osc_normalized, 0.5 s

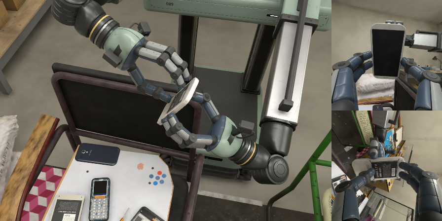R 618 -118 310, 30 85 -43, 6 43 90, 51, tips 0 -34 145, 12 34 147, -12 34 147. L 631 -102 270, -13 -85 50, -99 16 1, 58, tips 0 38 145, 12 -37 146, -12 -37 146. Camera 1014 -54 739, -61 -12 -78, -19 98 0

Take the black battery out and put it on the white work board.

[0.050, 0.016, -0.036, -0.061, 0.090, 0.116, 0.15, 0.000, 0.000, 0.000, 0.000, 0.000, 0.000, 0.000, 0.000, 0.000, 0.001, 0.000, -0.002, 0.000, 0.000, 0.000, 0.32, 0.000, 0.000, 0.000, 0.000, 0.000, 0.000, 0.000, 0.000, 0.000]
